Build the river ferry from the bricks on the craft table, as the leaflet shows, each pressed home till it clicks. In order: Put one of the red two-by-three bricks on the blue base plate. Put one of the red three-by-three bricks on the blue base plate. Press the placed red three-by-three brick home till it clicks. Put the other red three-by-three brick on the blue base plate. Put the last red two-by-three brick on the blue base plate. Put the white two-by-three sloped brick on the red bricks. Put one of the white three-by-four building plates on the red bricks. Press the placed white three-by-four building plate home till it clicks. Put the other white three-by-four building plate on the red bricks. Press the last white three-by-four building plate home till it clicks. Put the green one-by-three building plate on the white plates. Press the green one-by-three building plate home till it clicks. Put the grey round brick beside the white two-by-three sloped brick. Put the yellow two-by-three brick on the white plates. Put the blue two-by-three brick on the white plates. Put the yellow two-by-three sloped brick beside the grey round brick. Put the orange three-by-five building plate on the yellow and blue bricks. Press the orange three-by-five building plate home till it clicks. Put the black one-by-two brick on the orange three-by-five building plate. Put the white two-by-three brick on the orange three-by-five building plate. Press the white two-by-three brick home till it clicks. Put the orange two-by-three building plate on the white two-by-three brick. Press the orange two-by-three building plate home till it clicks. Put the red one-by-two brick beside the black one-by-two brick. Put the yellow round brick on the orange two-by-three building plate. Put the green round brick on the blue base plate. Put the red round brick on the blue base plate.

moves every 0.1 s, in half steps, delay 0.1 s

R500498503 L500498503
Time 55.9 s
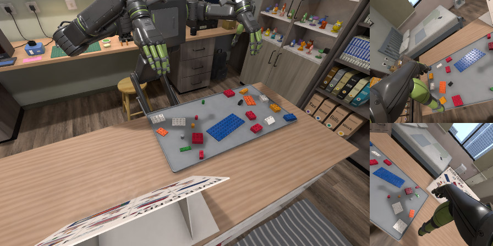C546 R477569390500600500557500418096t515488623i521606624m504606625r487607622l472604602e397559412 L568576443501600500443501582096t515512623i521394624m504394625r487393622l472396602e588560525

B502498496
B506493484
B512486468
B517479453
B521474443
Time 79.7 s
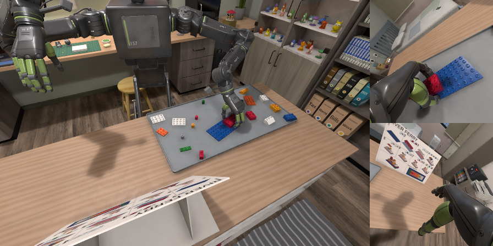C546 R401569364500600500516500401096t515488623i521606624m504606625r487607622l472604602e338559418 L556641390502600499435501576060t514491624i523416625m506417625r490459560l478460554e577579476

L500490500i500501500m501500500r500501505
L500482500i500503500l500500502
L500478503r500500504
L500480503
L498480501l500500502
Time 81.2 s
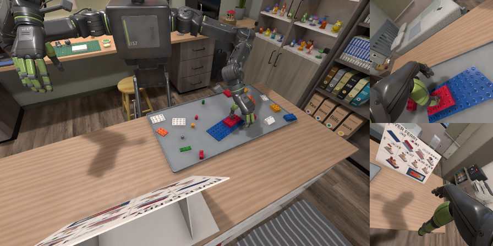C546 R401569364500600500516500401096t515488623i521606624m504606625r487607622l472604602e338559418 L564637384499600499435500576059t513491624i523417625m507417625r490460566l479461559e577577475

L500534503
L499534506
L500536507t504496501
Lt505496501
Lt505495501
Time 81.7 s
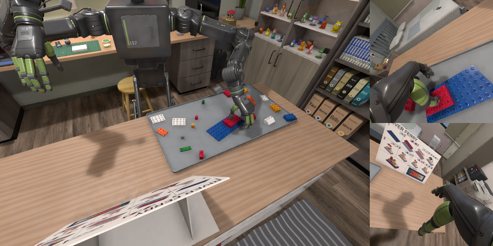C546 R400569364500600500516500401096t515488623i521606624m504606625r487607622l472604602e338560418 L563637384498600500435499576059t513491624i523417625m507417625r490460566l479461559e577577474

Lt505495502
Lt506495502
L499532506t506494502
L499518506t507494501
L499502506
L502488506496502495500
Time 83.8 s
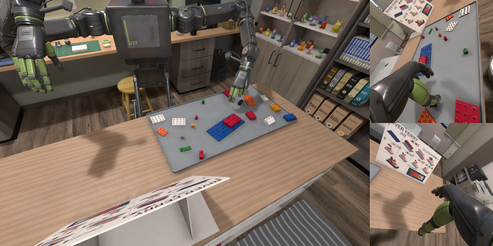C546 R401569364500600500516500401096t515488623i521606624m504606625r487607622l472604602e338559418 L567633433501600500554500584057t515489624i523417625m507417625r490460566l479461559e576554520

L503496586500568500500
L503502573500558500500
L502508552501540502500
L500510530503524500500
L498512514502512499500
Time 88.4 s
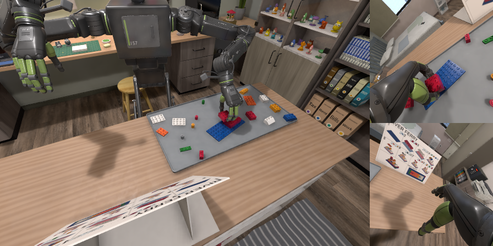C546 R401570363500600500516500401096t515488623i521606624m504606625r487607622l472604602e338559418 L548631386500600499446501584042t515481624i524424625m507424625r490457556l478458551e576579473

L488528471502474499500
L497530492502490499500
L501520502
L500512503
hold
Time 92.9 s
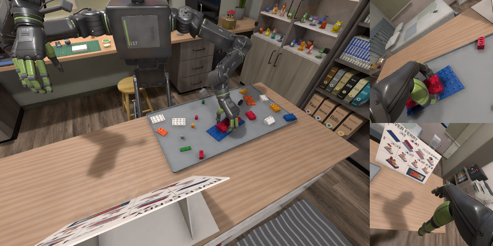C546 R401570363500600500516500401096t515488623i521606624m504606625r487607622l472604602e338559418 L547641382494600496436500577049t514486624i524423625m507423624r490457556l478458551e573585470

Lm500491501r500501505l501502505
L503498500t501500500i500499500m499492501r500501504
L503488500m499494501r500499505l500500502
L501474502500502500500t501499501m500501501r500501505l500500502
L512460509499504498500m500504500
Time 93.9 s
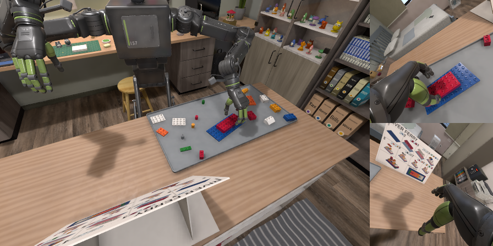C546 R401569364500600500516500401096t515488623i521606624m504606625r487607622l472604602e338559418 L562632391497600498448500586058t515489625i524417625m506417625r490460566l479461559e579573487

L594498554502528496500
L589500551502528496500
L568506539500522497500
L542510526499514498500
L521512514
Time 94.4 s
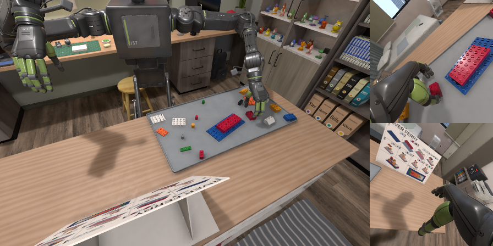C546 R401569364500600500516500401096t515488623i521606624m504606625r487607622l472604602e338559418 L584634403499600499470500595058t515489625i524417625m506417625r490460566l479461559e580564500

L506510505500502497500
L500506503
L498502501
hold
hold
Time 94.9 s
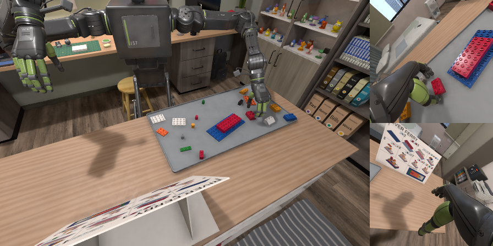C546 R401570364500600500516500401096t515488623i521606624m504606625r487607622l472604602e338559418 L586636404500600500471501596058t515489625i524417625m506417625r490460566l479461559e580564500

L497508502
L497516502
L498522504
L500522503
L498516501
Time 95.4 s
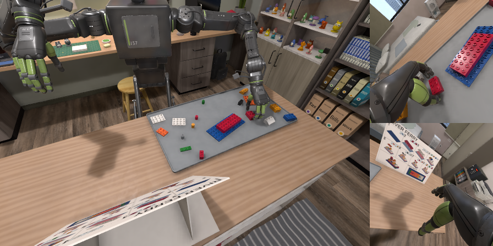C546 R401569364500600500516500401096t515488623i521606624m504606625r487607622l472604602e338559418 L586641404500600500471500596058t515489625i524417625m506417625r490460566l479461559e580566499

L498508501t500495500i500506500m500506500
Lt500489500i500512500m500512500
L498500501t500489500i500512500m500512500
Lt500491500i500504500m500505500
Lt500494499m500502499
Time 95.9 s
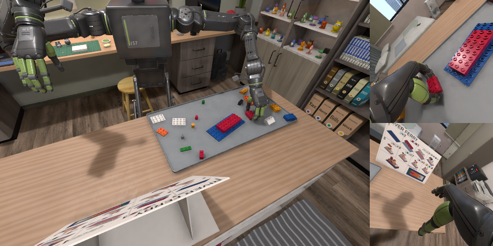C546 R401569364500600500516500401096t515488623i521606624m504606625r487607622l472604602e338559418 L586642404500600499471501596044t515484625i524425625m506425626r490460566l479461559e580566499

Lt501481496i499507499m500508497r500500498l500500498
Lt503469491i499514497m500514495r500500497l501500497
Lt503468490i498516496m500516494
Lt503466490i498518496m499518494r500500497l501499497
L498496501r500500497
L498486501l500500498
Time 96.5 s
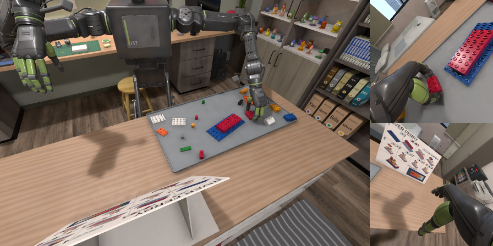C546 R401570364500600500516500401096t515488623i521606624m504606625r487607622l472604602e338559418 L586642404500600500471501596042t515482624i523426625m506426625r490460562l479460555e580566499

L494472499r500500497l500500498
L481458492500496500500
L463452481500492500500r500499497l500499498
L437460463500486500500
L416470449500480500500
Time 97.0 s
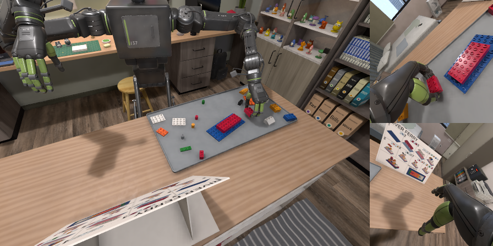C546 R401569364500600500516500401096t515488623i521606624m504606625r487607622l472604602e338559418 L578633400500600500466500594042t515482624i523426625m506426625r490459558l479459552e580567497

L404484443500476500500i499517496r499499499l500499499e495540424
L401494442500476500500
L401496442500476500500
L402498444500476500500m500517495r500499499
L402502444500476500500
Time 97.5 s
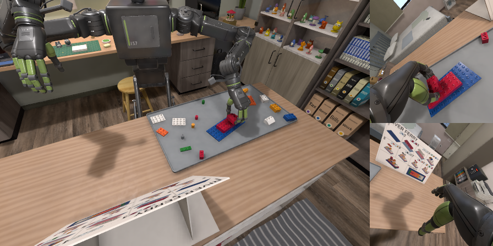C546 R401570363500600500516500401096t515488623i521606624m504606625r487607622l472604602e338559418 L552631383500600499445500584042t515482624i524426625m506426625r490458557l478458551e576579473

L410510448500478500500
L440522468499486498500
L473530488
L494526499500498500500e494506492
L500516503
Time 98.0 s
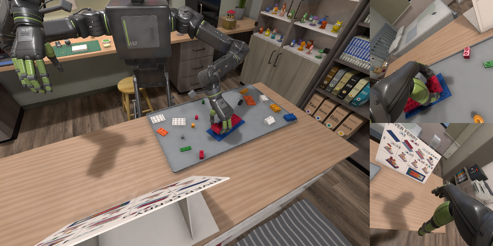C546 R401570363500600500516500401096t515488623i521606624m504606625r487607622l472604602e338559418 L538637375500600499436501577042t515482624i524426625m506426625r490458556l478458551e568587458

L502508503
L501504502
hold
hold
hold
L504498505500502500500
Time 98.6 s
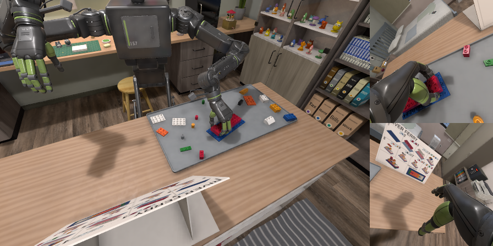C546 R401570364500600500516500401096t515488623i521606624m504606625r487607622l472604602e338560418 L538639375500600499436501577042t515482624i524426625m506426625r490458556l478458551e568587458

L508500507499504498500
hold
L502500503
L501500502
hold
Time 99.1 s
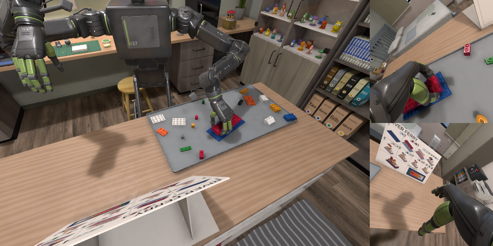C546 R401570364500600500516500401096t515488623i521606624m504606625r487607622l472604602e338560418 L540639376501600499437501578042t515482624i524426625m506426625r490458556l478458551e568587460

L498502501
L498504501
L500504503
L501504502
hold
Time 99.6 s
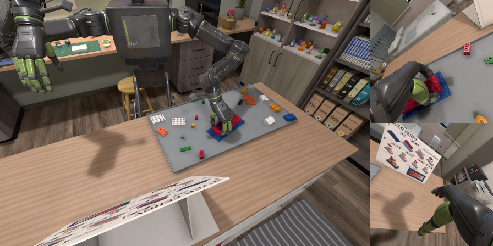C546 R401569364500600500516500401096t515488623i521606624m504606625r487607622l472604602e338560418 L540640376501600499437502578042t515483624i524426625m506426625r490458556l478458551e568587460

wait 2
L500500503
L500496503
L501494502
L501494502498500501500
L500496503
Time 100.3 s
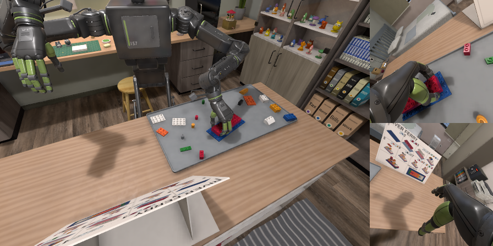C546 R401570363500600500516500401096t515488623i521606624m504606625r487607622l472604602e338560418 L540639376501600499437501578042t515482624i524426625m506426625r490458556l478458551e568587460

L500500503
L500502503
L500504503
L500506503
L501510502
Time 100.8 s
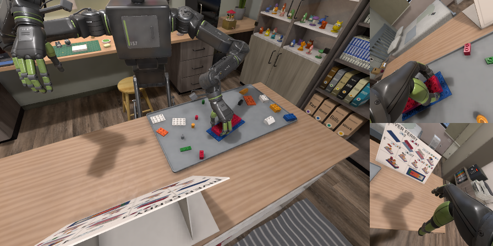C546 R401570364500600500516500401096t515488623i521606624m504606625r487607622l472604602e338559418 L540640376500600498437502578042t515482624i524426625m506426625r490458556l478458551e568588460

L501516502
L500520503500500500500
L500524503
L501528502
L500530503
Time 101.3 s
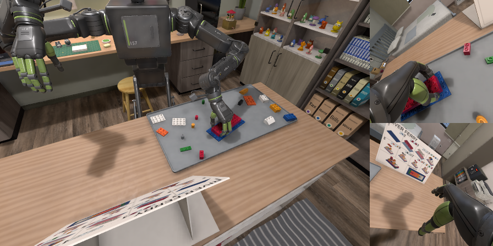C546 R400569364500600500516500401096t515488623i521606624m504606625r487607622l472604602e338560418 L540641376500600498437502578042t514483624i524426625m506426625r490458556l478458551e568588460

hold
hold
L501514504t502482497i499508499m500509498
L501500504t501500500i500500501m500501500
L500498503t500502500i500498500m500498500
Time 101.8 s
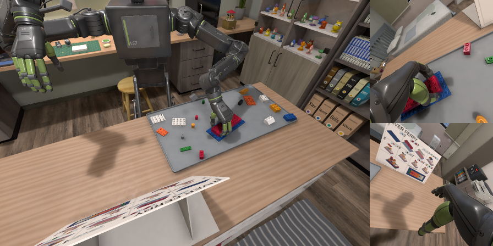C546 R401570364500600500516500401096t515488623i521606624m504606625r487607622l472604602e338560418 L540641376500600499437501578043t515484624i524425626m506426626r490458556l478458551e568588460

L500498503t499504500i500496500m500496500
Lt500507500i500491500m500491500r500501502l500501501
Li500492500m500490500r500503503l500501504
Lt501503500i500496500m500491500r500501506l500501503
L501496502t501499500m500497500l501501505
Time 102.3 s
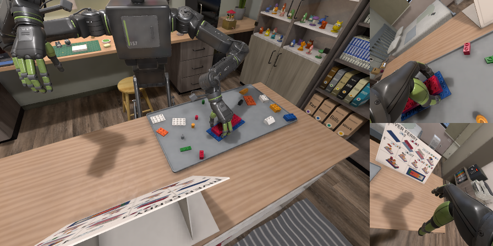C546 R401569364500600500516500401096t515488623i521606624m504606625r487607622l472604602e338560418 L540641376500600498438502578061t515491625i524417626m506415625r490460560l478460554e568588460

L501484502m500501500r500501503l501501504
L502470503500498500500m500503500r500500502l501501504
L516460505500488500500r500500502
L537460512500476500500r500500502
L567474522500460500500r500500502l500500501e511482512
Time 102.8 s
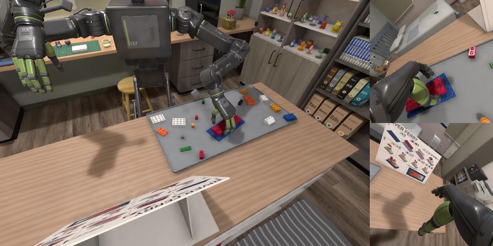C546 R401570364500600500516500401096t515488623i521606624m504606625r487607622l472604602e338559418 L544633377500600498431501572058t515490624i524417626m506417625r490460564l479461559e569586461

L591488526500444500500e511486514
L603496530500436500500e508490511
L604500531500434500500
L605498533500434500500
L604498534502434499500
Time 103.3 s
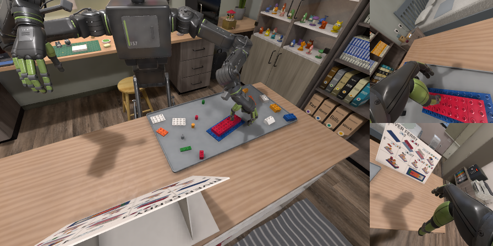C546 R401570364500600500516500401096t515488623i521606624m504606625r487607622l472604602e338560418 L571632385500600498402501522058t515490624i524417626m506417625r490460566l479461560e572583464

L603498532502434499500
L604498531500434500500
L603498530500436500500
L597498529500440500500
L574504524500454500500
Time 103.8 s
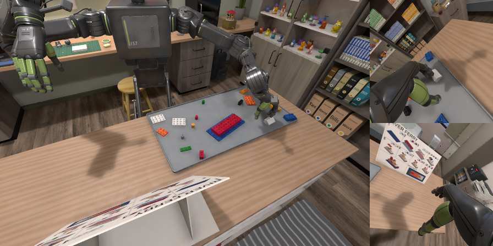C546 R401569364500600500516500401096t515488623i521606624m504606625r487607622l472604602e338560418 L599633393500600499408499461058t515490624i524417626m506417625r490460566l479461560e570583461

L545512516500470497500e490496477
L523512510500484497500
L508508504
L501504502500498500500
L498502501
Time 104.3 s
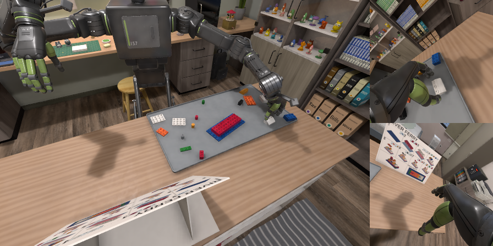C546 R401569364500600500516500401096t515488623i521606624m504606625r487607622l472604602e338559418 L606636395500600500415500448058t515490624i524417626m506417625r490460566l479461560e569583458

L498500501
hold
hold
L498508501
L498518501
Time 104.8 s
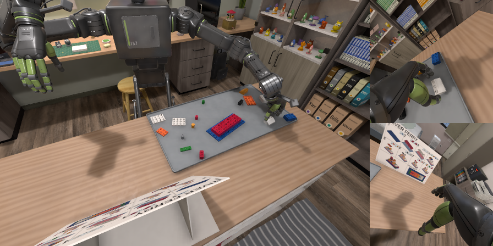C546 R401569364500600500516500401096t515488623i521606624m504606625r487607622l472604602e338559418 L606637395500600500415500448058t515490624i524417626m506417625r490460566l479461560e569583458

L498524501
L498524501
L498518501499502498500
L500510503t500494500i500506500m500506500
L498504504t500488500i500512500m500512500
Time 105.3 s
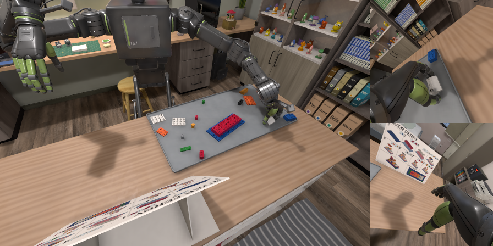C546 R401570364500600500516500401096t515488623i521606624m504606625r487607622l472604602e338559418 L606643395501600499414500448056t515489625i524418626m506418625r490460566l479461560e568586457

Li500512500m500512500
L498498501t500498500i500501500m500501500
Lt501486498i499504499m500504498r500499499l500500498
Lt502473493i499510497m500510496r500500497
Lt503467490i499515496m500514495l501500497
Lt502470491m500515495r500500497
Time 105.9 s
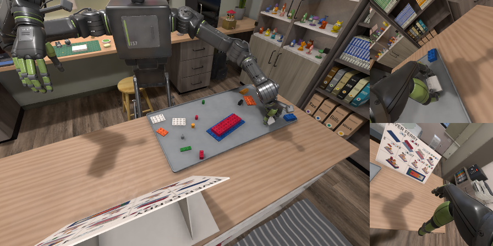C546 R401570364500600500516500401096t515488623i521606624m504606625r487607622l472604602e338559418 L606643395501600499414500448042t516481624i524424625m506424625r490460564l478461558e568586457

Lt502468491i498519496m499518495r500500497l501499497
hold
L498484501r500500497l500500498
L494470499500502500500t503467490l500500498
L480456497500510500500r500499497l500500498
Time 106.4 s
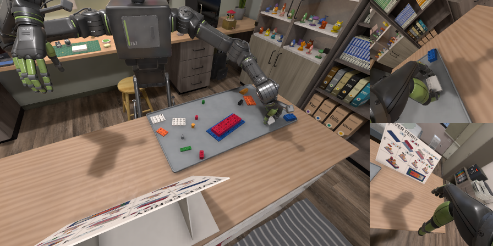C546 R401570364500600500516500401096t515488623i521606624m504606625r487607622l472604602e338559418 L606641395501600499414500449042t515482624i524425625m506425625r490460560l479460554e568585458

L461448492500522500500
L432452484500542500500l500499498
L407466478500556500500
L395482474501564502500r500499499e509494516
L393492471501566502500e504498509
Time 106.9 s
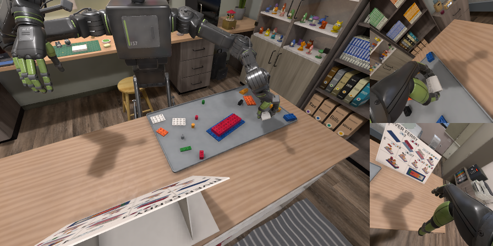C546 R401569364500600500516500401096t515488623i521606624m504606625r487607622l472604602e338560418 L589631391501600499402501481042t515482624i523425625m506425625r490459557l478459552e572582464

L393496471500566500500e501500502
L393498471500566500500r499499499l500499499
L394498473501566502500
L393498471501566502500
L394500473498564501500
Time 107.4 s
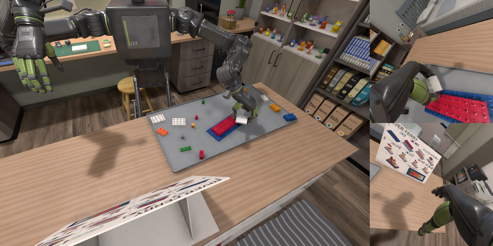C546 R401570364500600500516500401096t515488623i521606624m504606625r487607622l472604602e338560418 L560630382501600500410501543042t516482624i523425625m506425625r490458556l478458551e571584462

L401502475498560501500
L425508481501546502500e491502484
L453514488501530502500
L478514494498514501500
L493514500498504501500
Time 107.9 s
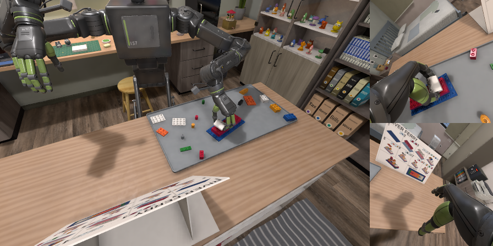C546 R401570363500600500516500401096t515488623i521606624m504606625r487607622l472604602e338559418 L540633377500600500436500577042t516482624i523425625m506425625r490458556l478458551e569585459

L500508503
hold
hold
L501498502
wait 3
L501500502499502498500
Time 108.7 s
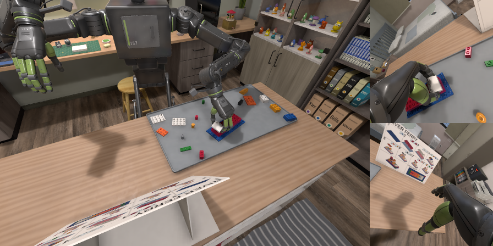C546 R401570364500600500516500401096t515488623i521606624m504606625r487607622l472604602e338559418 L539635377500600499437501577042t516482624i523425625m506425625r490458556l478458551e569586460

L503502500500504497500
L503504500
L500502500
L500502503
L500502503
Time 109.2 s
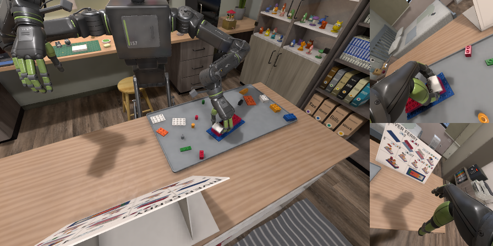C546 R401570364500600500516500401096t515488623i521606624m504606625r487607622l472604602e338559418 L540636376501600500438501578042t516482624i523425625m506425625r490458556l478458551e569586460

L500502503
Lt501467490i499517496r500499500
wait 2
L500508503
L500512503
L500516503
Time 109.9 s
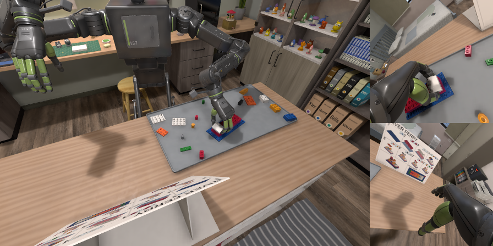C546 R401569364500600500516500401096t515488623i521606624m504606625r487607622l472604602e338559418 L540637376501600499438501578042t515482624i524425625m506425625r490457556l478458550e569587460

L501518502
L501522502
L501526502
Lt503466490
hold
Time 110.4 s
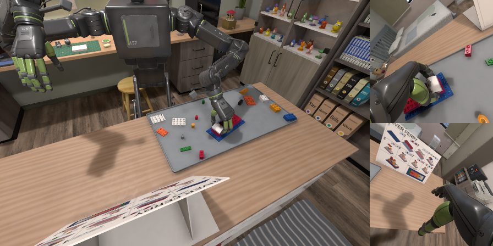C546 R400569364500600500516500401096t515488623i521606624m504606625r487607622l472604602e338559418 L540637376501600498438502578042t515483624i524426625m506426625r490457556l478458550e568587460

hold
L501512504t501482497i499508499m500508498
L501500504t500499500i500500501m500500501
L500498503t500502500i500498500m500498500
Lt500504500i500496500m500496500
Lt500507500i500492500m500492500r500501502l500501501
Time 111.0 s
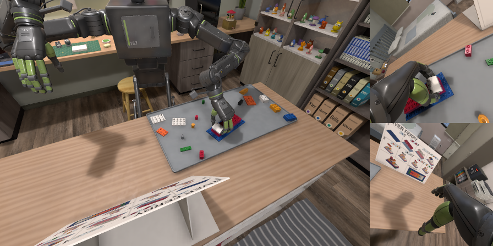C546 R401570363500600500516500401096t515488623i521606624m504606625r487607622l472604602e338559418 L540637376501600500438501578047t515486624i524424625m506424625r490457556l478458550e568587460

Li500493500m500493500r500500504l501502505
Lt500503500i500496500r500501505l500501504
L501496502r500501503l501502504
L501484502t500499500r500503504l501501504
L500470500t500499500l501501504
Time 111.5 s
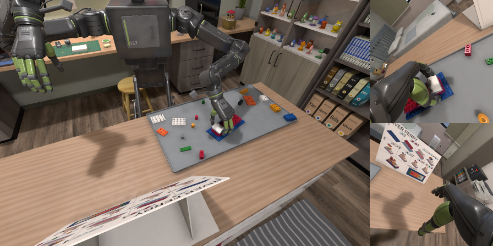C546 R401570363500600500516500401096t515488623i521606624m504606625r487607622l472604602e338559418 L540636376501600500438501578059t515490624i524417625m506417625r490459562l479461556e569586460

L498466501r500501503
L500468503r500500502l500500502
L500478503r500500502
hold
hold
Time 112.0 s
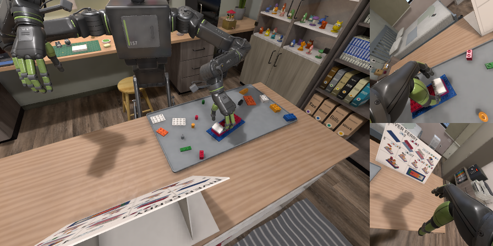C546 R401570364500600500516500401096t515488623i521606624m504606625r487607622l472604602e338559418 L540630376501600500438501578058t515490624i524417625m506417625r490460566l479461560e569584460

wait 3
Lt500502501i499497501m500505498
Lt500509501i496489501m499518489
Lt500516500i494484500m499536469
Lt500519498i494485498m500531461
Li495488497m501519463
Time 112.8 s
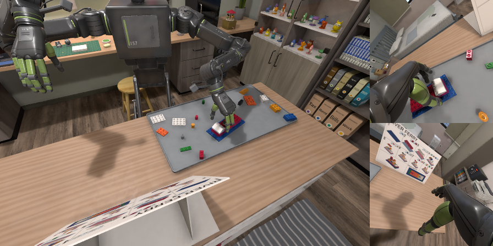C546 R401570364500600500516500401096t515488623i521606624m504606625r487607622l472604602e338559418 L540630376501600500438501578065t515505625i518401626m505451596r490460566l479461560e569584460

Li498493498
Li499497499m501501492
Lm500500497
L498498501t500495501i499505501
L488500507500506500500t500489501i499516500
L473502513500512500500t500486501i499517497
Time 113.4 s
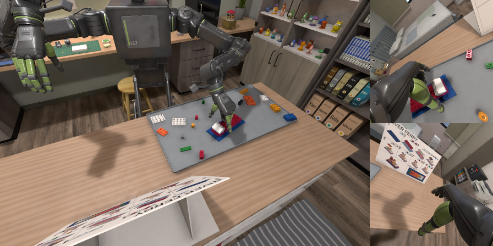C546 R401570364500600500516500401096t515488623i521606624m504606625r487607622l472604602e338559418 L540630376501600500438501579067t515509624i515398625m506456575r490460566l479461560e569585460

L455504520500520500500t501488497i500514492e501500502
L441506525500526500500t500489491
L435508527500528500500t500491488i500504492
L431508528500528503500t500498495i500503493
L433508528500528503500t500497494
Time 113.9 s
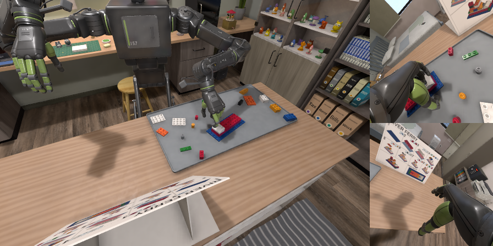C546 R401570364500600500516500401096t515488623i521606624m504606625r487607622l472604602e338559418 L525632382501600499457501590038t515489615i515417615m506456575r490460566l479461560e569586460

L435508527500530500500t500495497i500504499m500500499r500499500
L433508528500530500500t500498496i500500499m501500500
L433508528501528502500t500500498e490506487
L435508527501528502500e489508486
L437510526500528500500m499500500e489510486
